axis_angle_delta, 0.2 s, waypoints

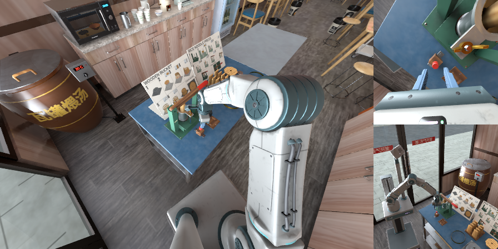R 263 489 890, -1 0 -100, 47 88 -1, 40. Base. Head 56 59. Camera -38 207 1532, 29 43 -85, 83 -56 0

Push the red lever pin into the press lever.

position: 0.0 0.0 -0.6; rotation: 0.15 -0.45 0.88 0.2
base: 0.0 0.0 0.0
head: -0.4 -0.1
